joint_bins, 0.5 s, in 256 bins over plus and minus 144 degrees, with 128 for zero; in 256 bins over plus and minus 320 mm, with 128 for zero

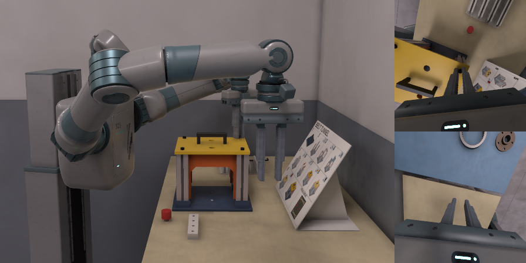R joints 134 45 -128 73 -61 95 92, 646 -447 277, 0 0 -100, -96 -28 0, 26. L joints 110 50 -83 120 112 -103 -155, 480 247 218, 0 0 -100, 74 67 0, 12. Torso joints 553. Base. Camera 719 -1487 580, -22 96 -20, 97 22 0

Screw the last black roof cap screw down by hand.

128 128 128 128 128 128 128 52 129 128 126 128 128 129 144 53 128 128 128 128
